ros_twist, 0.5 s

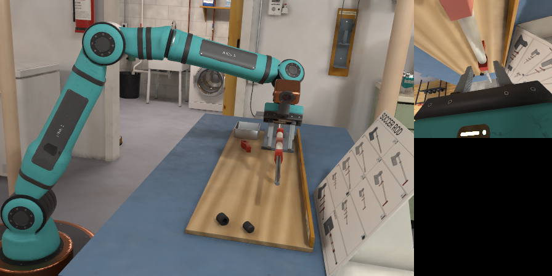R 829 115 930, 3 -58 -82, 100 7 0, 46. Camera 880 -1003 1264, -22 93 -29, 97 25 6

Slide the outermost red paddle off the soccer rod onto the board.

twist: {linear: {x: 0.002, y: -0.029, z: -0.042}, angular: {x: 0.00, y: 0.00, z: 0.00}}
gripper: {position: 0.046}
